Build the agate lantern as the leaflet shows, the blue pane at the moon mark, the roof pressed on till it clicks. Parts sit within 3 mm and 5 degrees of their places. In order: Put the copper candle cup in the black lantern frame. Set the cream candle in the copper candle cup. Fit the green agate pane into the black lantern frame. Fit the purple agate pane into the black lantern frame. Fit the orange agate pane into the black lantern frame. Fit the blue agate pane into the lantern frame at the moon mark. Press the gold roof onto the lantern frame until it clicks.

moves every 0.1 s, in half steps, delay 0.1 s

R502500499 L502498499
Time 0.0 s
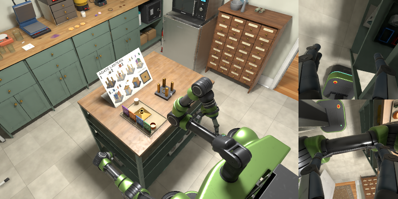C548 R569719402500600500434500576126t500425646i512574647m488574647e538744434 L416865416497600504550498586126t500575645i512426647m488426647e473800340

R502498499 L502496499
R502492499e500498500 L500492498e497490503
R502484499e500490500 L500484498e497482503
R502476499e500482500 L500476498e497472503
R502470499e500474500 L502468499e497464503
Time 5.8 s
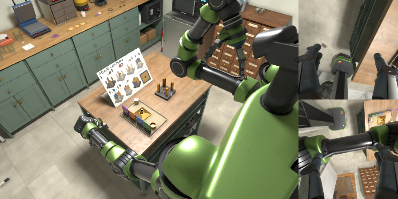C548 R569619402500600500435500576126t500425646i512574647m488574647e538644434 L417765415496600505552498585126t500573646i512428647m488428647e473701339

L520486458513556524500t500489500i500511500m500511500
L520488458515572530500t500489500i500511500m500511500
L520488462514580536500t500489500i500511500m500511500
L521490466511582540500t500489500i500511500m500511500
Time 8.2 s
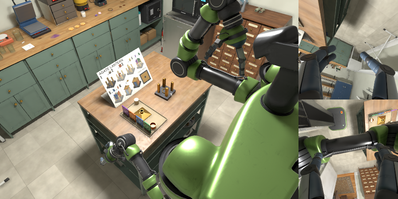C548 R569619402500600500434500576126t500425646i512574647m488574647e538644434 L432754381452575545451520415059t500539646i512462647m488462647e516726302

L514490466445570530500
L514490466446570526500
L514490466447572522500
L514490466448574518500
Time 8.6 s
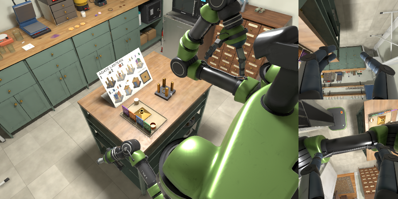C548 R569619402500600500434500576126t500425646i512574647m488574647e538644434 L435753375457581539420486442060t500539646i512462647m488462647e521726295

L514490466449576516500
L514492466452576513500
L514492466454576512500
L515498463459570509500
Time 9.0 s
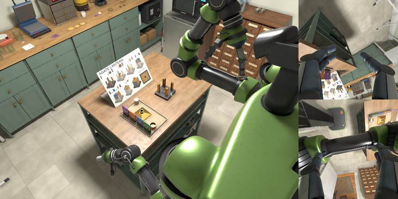C548 R569619402500600500435500576126t500425646i512574647m488574647e538644434 L437752370466589531406467490060t500539646i512462647m488462647e526726289

L518504461466560506500
L514510468477542503500
L509514480487524501500
L505510489
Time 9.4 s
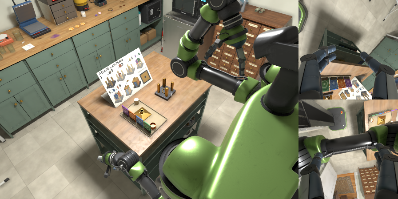C548 R569619402500600500434500576126t500425646i512574647m488574647e538644434 L440753364472593524410466527060t500539646i512462647m488462647e530725286

L503506495
hold
hold
hold
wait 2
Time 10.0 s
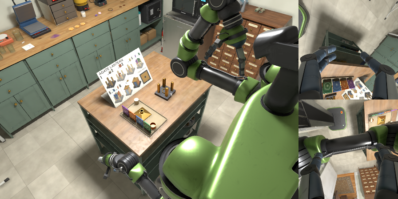C548 R569619402500600500434500576126t500425646i512574647m488574647e538644434 L440754363473593523411466530060t500539646i512462647m488462647e532725285

L502498499
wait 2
L502498499 B501498500
B502492500
B504483500
B506473500
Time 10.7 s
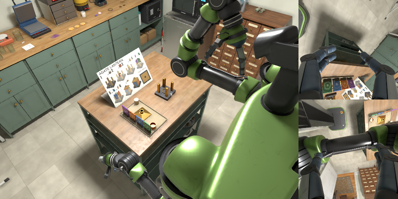C548 R569618403500600500434500576126t500425646i512574647m488574647e539644435 L441754364473593524411467530060t500539646i512462647m488462647e532725286

B509465500
L509496506 B511457500
B512450500
B514445500
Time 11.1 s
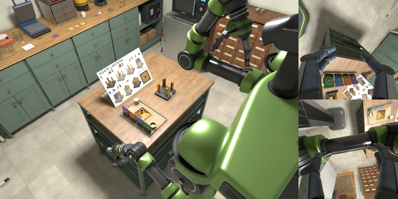C548 R579619417500600500435500576126t500425646i512574647m488574647e548644448 L451754379473593524411466530060t500539646i512462647m488462647e541725298

B515441499
B516437499
B516434500
B516434500
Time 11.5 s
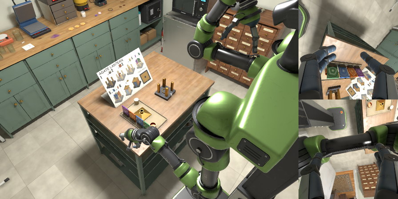C548 R595618439500600500435500576126t500425646i512574647m488574647e562644469 L467754401473593524411466530060t500539646i512462647m488462647e556725320

B516435500
B516436500
B515439500
B514444499
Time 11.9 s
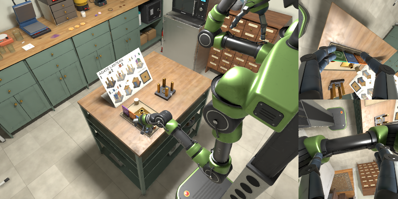C548 R612619464500600500435500576126t500425646i512574647m488574647e579644493 L484754425473593523411466530060t500539646i512462647m488462647e573725343

B512450499
B511456500
B509463500
B507471500
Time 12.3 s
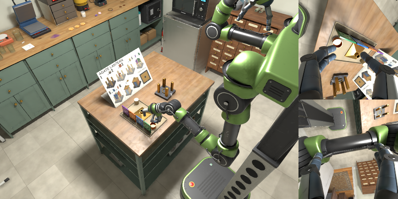C548 R625619481500600500435500576126t500425646i512574647m488574647e593644511 L497754443473593523411466530060t500539646i512462647m488462647e586725362

B505480500
B503490500
hold
hold
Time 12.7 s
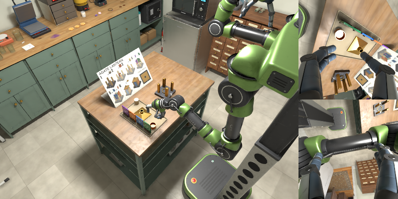C548 R630619488500600500435500576126t500425646i512574647m488574647e598644519 L501754449472593523411466530060t500539646i512462647m488462647e592725370

hold
hold
hold
hold
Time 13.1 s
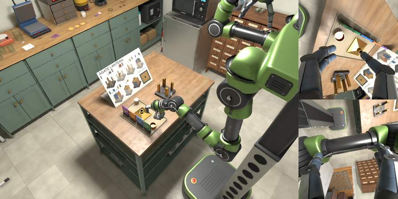C548 R628618486500600500435500576126t500425646i512574647m488574647e598644519 L500754448473593524411466530060t500539646i512462647m488462647e591725370

L500500500
L497504497497500497500
L495524497490500489500
L495544497484500480500
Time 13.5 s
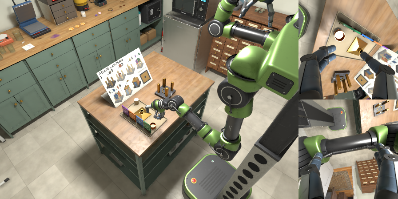C548 R629619487500600500435500576126t500425646i512574647m488574647e598644519 L500754448474594522410468530060t500539646i512462647m488462647e591725370

L496562499477500474500
L496566501476500470500
L497568503475500469500
L498562501476500472500
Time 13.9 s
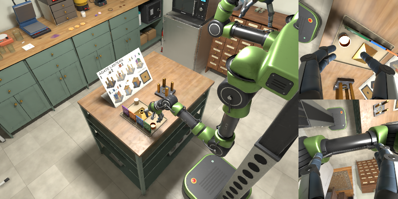C548 R629619487500600500435500576126t500425646i512574647m488574647e598644519 L499765448489599510407486533060t500539646i512462647m488462647e585726376

L500552500480500479500
L500540498489500487500
L502524499
L502510499499500498500
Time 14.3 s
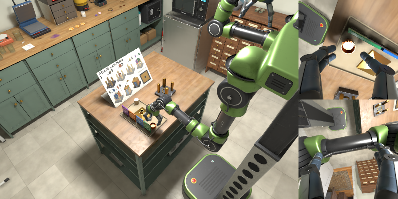C548 R629619487500600500435500576126t500425646i512574647m488574647e598644519 L499774448501600500406501534060t500539646i512462647m488462647e578726383

hold
hold
hold
L500512498
L499524498
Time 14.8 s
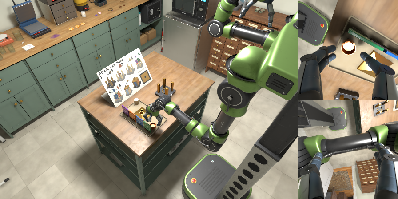C548 R629619487500600500435500576126t500425646i512574647m488574647e598644519 L499775448501600499406502534060t500539646i512462647m488462647e578726383

L499536498
L500538498
L500532498
L502524499
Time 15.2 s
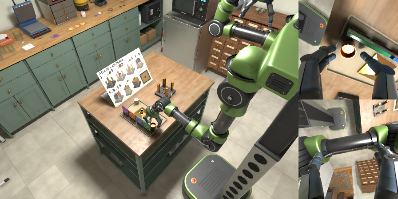C548 R629619487500600500435500576126t500425646i512574647m488574647e598644519 L499780448501600499406502534060t500539646i512462647m488462647e578726383

L502514499
L502506499
hold
Lt500496500i500504500m500504500
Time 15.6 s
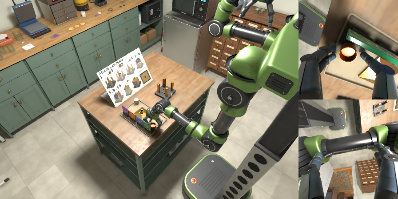C548 R629619487500600500435500576126t500425646i512574647m488574647e598644519 L499784448501600499406502534060t500539646i512462647m488462647e578726383

Lt500495500i500505500m500505500
Lt500495500i500505500m500505500
Lt500495500i500505500m500505500
Lt500495500i500505500m500505500
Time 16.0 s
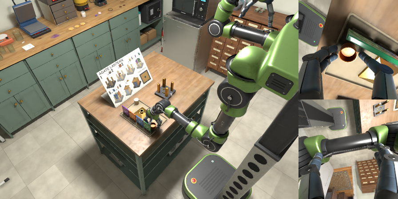C548 R629619487500600500435500576126t500425646i512574647m488574647e598644519 L499784448501600499406501534051t500534646i512467647m488467647e578726383

Lt500495500i500505500m500505500
Lt500495500i500506500m500506500
Lt500494500i500506500m500506500
Lt500499500i500506500m500506500
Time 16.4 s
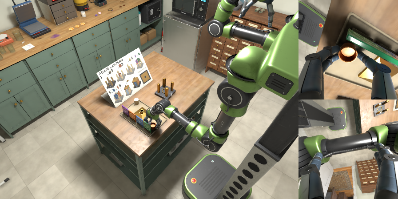C548 R629619487500600500435500576126t500425646i512574647m488574647e598644519 L499784448501600499406501534040t500529646i512472647m488473647e578726383

Lt500498499i500502499m500501499
Lt500494498i500504498m500504498
Lt500489497i500507498m500506498
Lt500487497i500509498m500508498
Lt500488497m500508498
hold
Li500510498
hold
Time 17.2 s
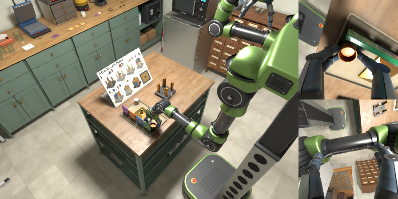C548 R629619487500600500435500576126t500425646i512574647m488574647e598644519 L499784448501600499406501534036t500527645i512473647m488474646e578726383

hold
L500492498
L502482500
L503454503501502502500
L507428512505502505500
L512408528513504513500
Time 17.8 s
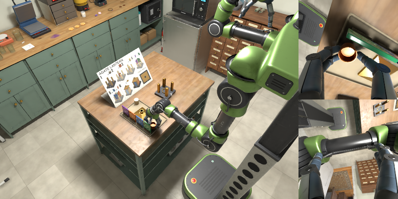C548 R629619487500600500435500576126t500425646i512574647m488574647e598644519 L499781448501600499406501534036t500527645i512473647m488474646e578726383

L520404546522508522500
L528412564526510527500
L534422580530512530500
L536434597531512526500
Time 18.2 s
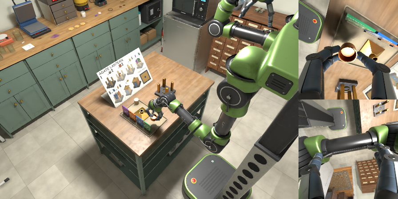C548 R629619487500600500435500576126t500425646i512574647m488574647e598644519 L501766455490599510408487537036t500527645i512473647m488474646e581726380

L540444608530512522500
L540454615525514514500
L541462619519514507500
L540468623509514498500
